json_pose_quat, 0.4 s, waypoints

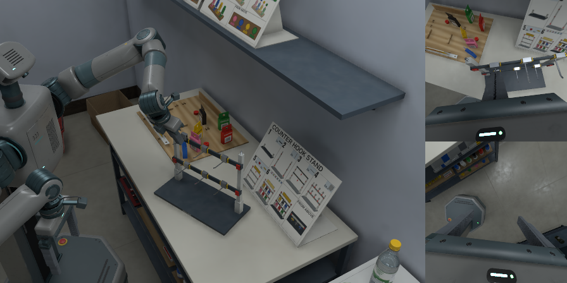R 354 -409 1014, 0 0 -100, 0 -100 0, 128. L 591 127 1038, 24 40 -88, 86 -51 0, 2. Base. Camera 876 -1140 1999, -10 80 -60, 99 12 0
{"right": {"position": [0.354, -0.409, 1.014], "rotation": [0.000, -1.000, 0.000, 0.001], "gripper": 0.128}, "left": {"position": [0.591, 0.127, 1.038], "rotation": [0.117, -0.844, -0.479, -0.210], "gripper": 0.002}, "base": [0.000, 0.000, 0.000]}

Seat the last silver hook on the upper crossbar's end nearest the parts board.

{"right": {"position": [0.353, -0.409, 1.014]}, "left": {"position": [0.591, 0.129, 1.037], "gripper": 0.000}}
